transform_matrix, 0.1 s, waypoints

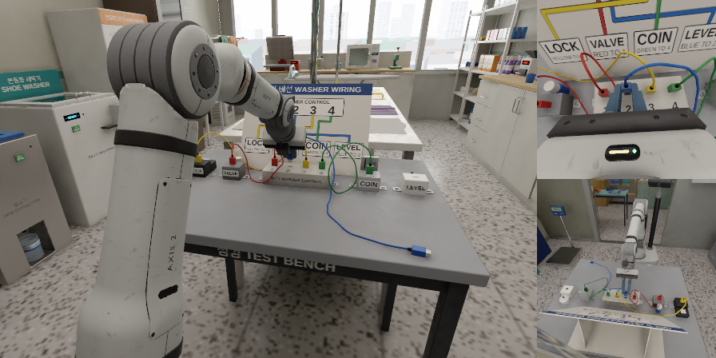R 719 -142 89, 70 -10 -71, -14 -99 0, 17. Camera -117 -192 373, 91 13 -40, 12 -99 -3
matrix: 0.698 -0.138 0.702 0.719 -0.098 -0.990 -0.097 -0.142 0.709 -0.001 -0.705 0.089; gripper: 0.017

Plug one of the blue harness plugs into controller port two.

matrix: 0.701 -0.141 0.699 0.720 -0.100 -0.990 -0.099 -0.142 0.706 0.000 -0.708 0.074; gripper: 0.000
